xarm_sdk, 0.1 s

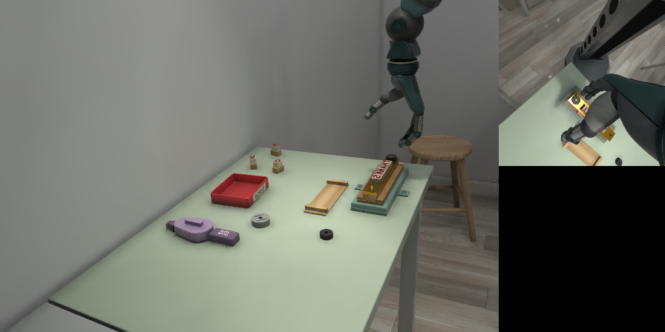R 278 -362 124, 41 -44 -80, -54 59 -60, 84, tips 15 -3 124, 21 96 125, 5 96 126. Base. Camera 917 450 473, -31 -87 -39, -92 37 -10
arm.set_servo_cartesian([278.0, -361.8, 123.7, -143.2, 0.0, -137.3])
arm.set_gripper_position(743)
arm.move_thumb(14.9, -2.8, 124.1)
arm.move_index(21.1, 95.9, 125.3)
arm.move_middle(4.5, 96.3, 125.5)
base.move(0.0, 0.0, 0.0)

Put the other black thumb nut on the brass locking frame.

arm.set_servo_cartesian([286.0, -360.6, 121.8, -142.3, -0.4, -131.8])
arm.set_gripper_position(531)
arm.move_thumb(14.9, 10.2, 124.1)
arm.move_index(21.1, 83.9, 125.3)
arm.move_middle(4.5, 85.3, 125.5)
